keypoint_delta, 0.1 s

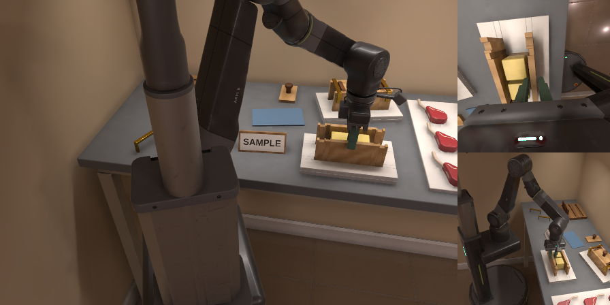R 296 610 786, 0 100 0, -22 0 -97, 19. Base. Camera 704, -3 63 78, 100 4 0

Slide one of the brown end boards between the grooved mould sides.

R500495500 B500500500
